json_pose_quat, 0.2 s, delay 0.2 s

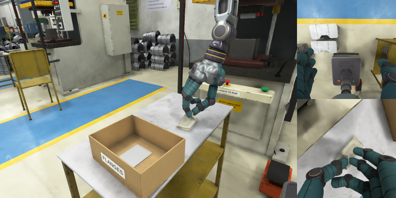R 106 -683 784, 25 -20 -95, 73 -61 32, 0, tips 0 -9 228, 37 33 235, 0 20 237, -37 -29 185. L 652 -5 1032, 0 0 -100, 0 -100 0, 202, tips 0 120 232, 37 -117 234, 0 -117 234, -37 -117 234. Camera 813 -346 1169, -70 -60 -39, -64 77 -4
{"right": {"position": [0.106, -0.683, 0.784], "rotation": [0.145, 0.894, 0.418, 0.073], "gripper": 0.000, "thumb": [0.000, -0.009, 0.228], "index": [0.037, 0.033, 0.235], "middle": [0.000, 0.020, 0.237], "ring": [-0.037, -0.029, 0.185]}, "left": {"position": [0.652, -0.005, 1.032], "rotation": [0.001, -1.000, 0.000, 0.000], "gripper": 0.202, "thumb": [0.000, 0.120, 0.232], "index": [0.037, -0.117, 0.234], "middle": [0.000, -0.117, 0.234], "ring": [-0.037, -0.117, 0.234]}}

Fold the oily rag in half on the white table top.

{"right": {"position": [0.138, -0.686, 0.809], "rotation": [0.103, 0.922, 0.371, 0.044], "thumb": [0.000, -0.004, 0.226], "middle": [0.000, 0.012, 0.235]}, "left": {"position": [0.653, -0.005, 1.031], "rotation": [0.000, -1.000, 0.000, 0.000]}}
